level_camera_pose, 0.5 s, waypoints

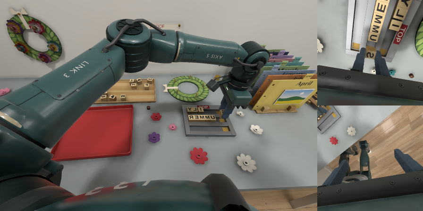R 355 105 92, 0 100 0, 93 0 -36, 110. L 234 378 339, 0 100 0, 1 0 100, 23. Base. Head 21 46. Camera 1239, 0 71 70, 100 0 0
R589526273500600500593500464110 L559595335500600500501500600023 B500500500 E500500

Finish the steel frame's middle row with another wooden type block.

L556602335500600500501500600017 E499500
